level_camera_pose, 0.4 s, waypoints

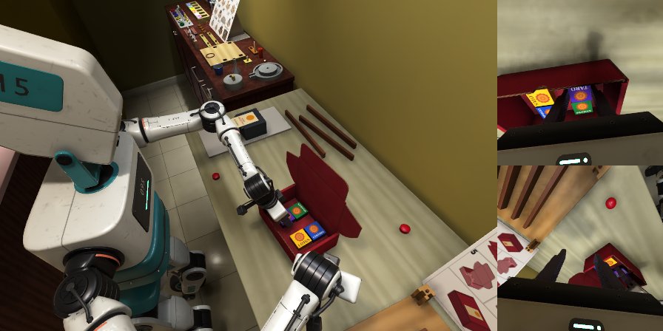R 132 703 244, 27 92 29, -87 10 49, 70. L 36 852 514, 30 94 17, -48 0 88, 51. Base. Camera 874, -8 74 67, 99 11 0
R533676311527592529413510549070 L509713379530594517452500588051 B500500500

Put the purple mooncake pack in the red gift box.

L509714379531594516452500588064
